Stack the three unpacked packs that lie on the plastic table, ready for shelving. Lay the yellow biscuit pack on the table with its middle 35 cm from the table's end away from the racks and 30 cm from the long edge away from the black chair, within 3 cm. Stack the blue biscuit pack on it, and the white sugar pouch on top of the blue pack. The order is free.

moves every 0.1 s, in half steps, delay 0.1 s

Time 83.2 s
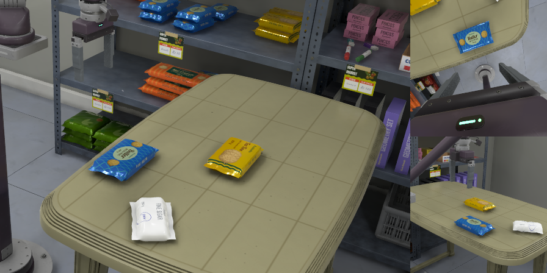C527 R438655628503600501449502414110e389546633

hold
R514506502499500498500
R537516501497500495497
R564528502494500490500
R586536502493498488500
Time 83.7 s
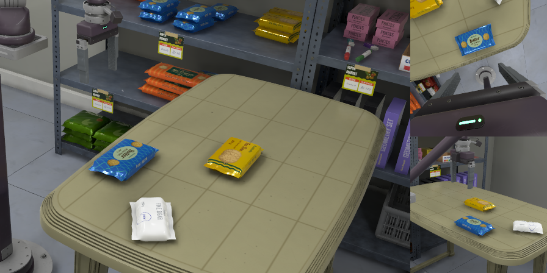C527 R444658628506600499449502414107e394549632

R602542504491498485500
R609544504490500485497
R609544504490500483500
R611544504491500481500
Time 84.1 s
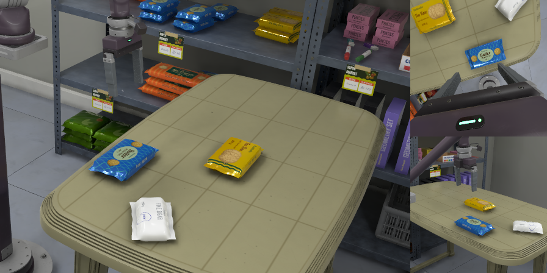C527 R465667628514599493449501414104e411557632

R611542502491498481500
R611542502489498480496
R611542502488498482500
R611544504490500483500
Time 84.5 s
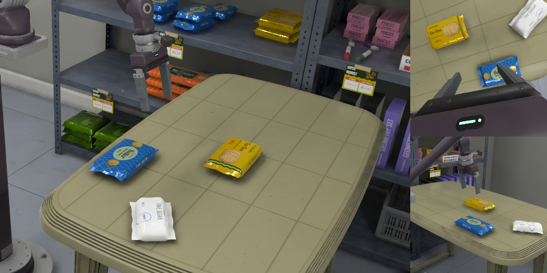C527 R487676629525596487450501413100e426567636

R613544503491500481500e565566521
R613544503489500480500
R611542502489498480500
R612542500491498481497
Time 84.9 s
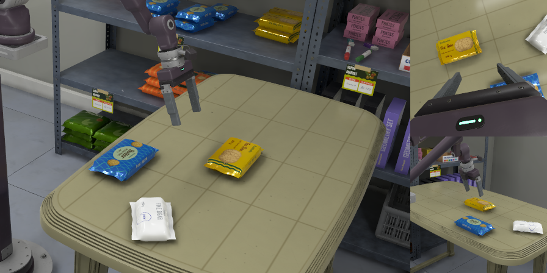C527 R509686629535592480451500413100e439581641

R612544500491500481500
R611544502491500481497
R607544503491498481500
R603544502490498483500
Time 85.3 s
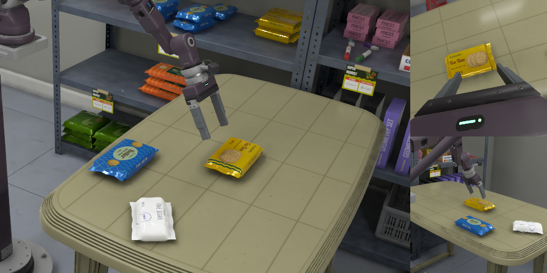C527 R530696630544586475451500413097e448601646

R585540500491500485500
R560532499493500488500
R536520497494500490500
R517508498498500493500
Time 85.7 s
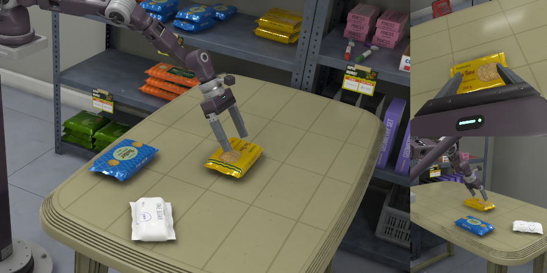C527 R542702630550582472451499413097e452619652

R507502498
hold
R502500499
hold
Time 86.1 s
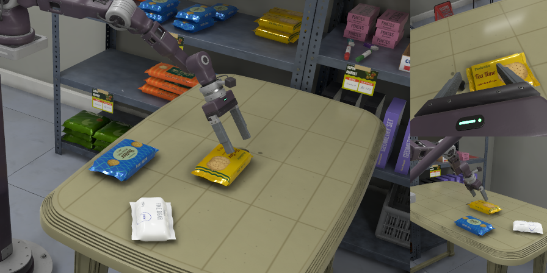C527 R543703630551581471451500413097e452619652

hold
R490498485501502502500
R477496469504506507500
R468496456506508510500
R465498454505508512500
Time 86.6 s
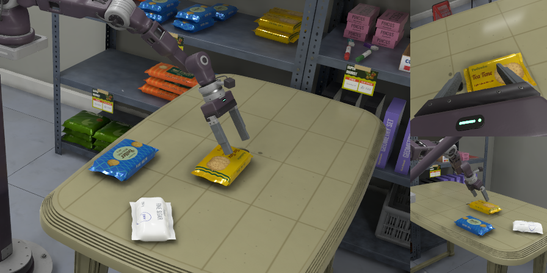C527 R540702626548583472449500414097e451617649

R469504461506508510500
R477506469504506507500
R488508484503504505500
hold
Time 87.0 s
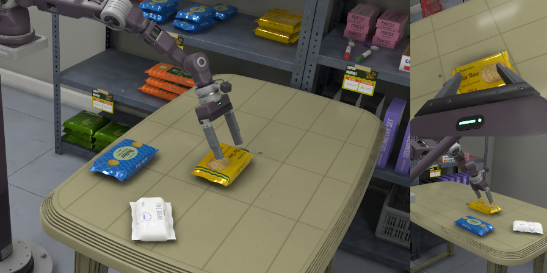C527 R535703619543586472445500416097e450617645

hold
hold
R500510500
R500520500
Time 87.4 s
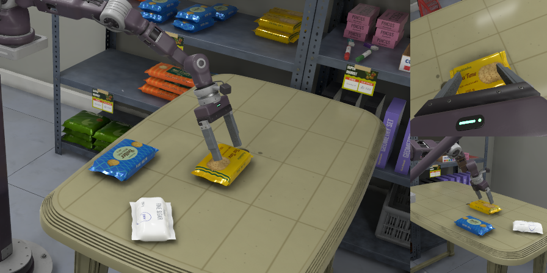C527 R534703619542587473445500417097e450618645

R500524500
R498520499
R491512494500504500500
R481510487499512502500
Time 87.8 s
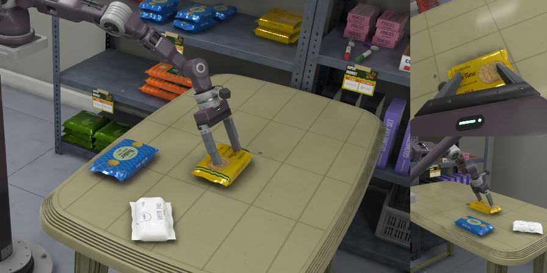C527 R534706619542586472445500417097e450621645

R469510477499518502500
R460510473501522502500e496480484
R453510467501526502500
R449510466501530502500
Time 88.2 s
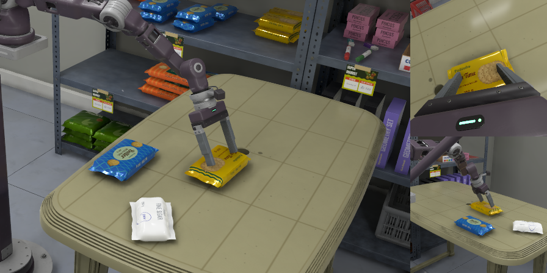C527 R529706614538587468435500424096e449616643

R446510463501532502500
R446510463503532503500
R446510461503532503500
R446510463503532503500
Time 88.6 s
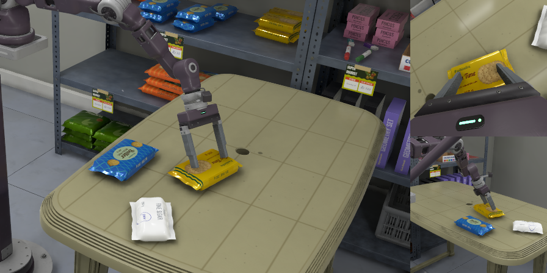C527 R519707607530587461421500439096e448611642

R449510466503530503500
R452510469501528502500
R458510472501524502500
R463510476501520502500
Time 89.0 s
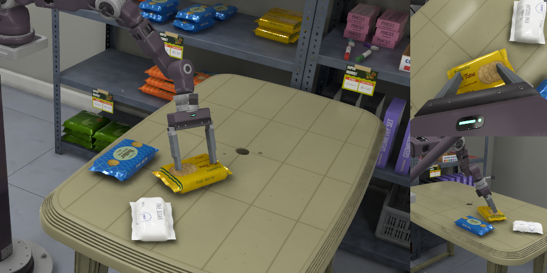C527 R510707601521588457410500456096e447608640

R470510480501516502500
R477510486502514501500
R484510492
hold
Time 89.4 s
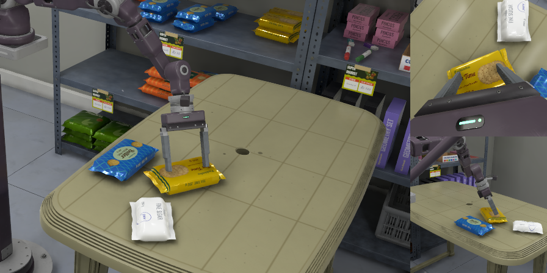C527 R505707598517588456406500465096e447607639

hold
hold
R494492500504502501500
R489478501507506504504
R479472503514512504500
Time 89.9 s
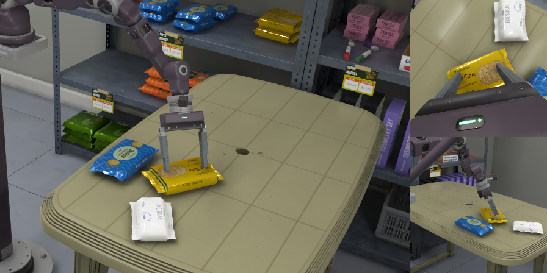C527 R504706598516589457406500466097e446605638

R463480507519520505505
R450490510525524507500
R447494513529526508507
R446496515529524508500
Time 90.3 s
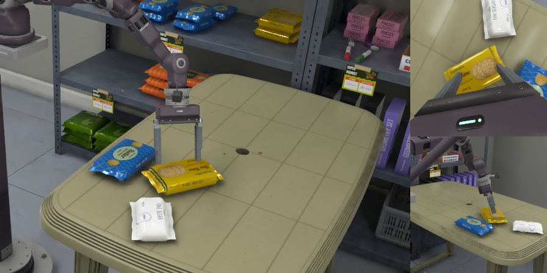C527 R497702599508594468402501479097e442601632

R446498517530524506500
R448498517530524504500
R446500515530526504504
R448500515531526502500
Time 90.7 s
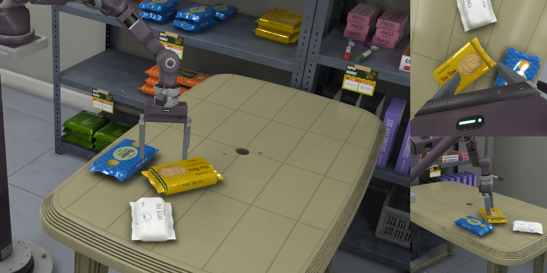C527 R488701602502599484400501493104e437598626

R448500515529526501500e454496449
R448500515529524499500e452496448
R450500516530524497500
R452502516530526496500
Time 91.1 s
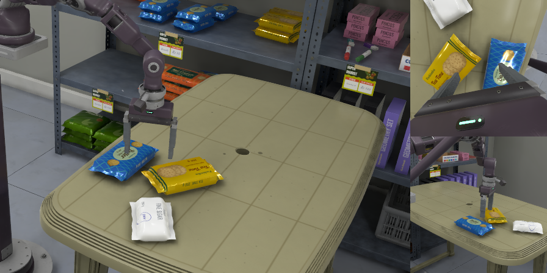C527 R478701605501600504401500511108e428597616

R450502516530526496500
R452504516529524493500
R455504515529524493500
R459506516527522493500
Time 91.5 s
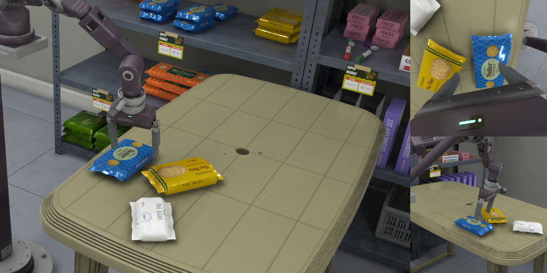C527 R468702609507597523404501528108e417596607

R463508515522520493500
R474510512518516494500
R485508510514512495500
R494506507
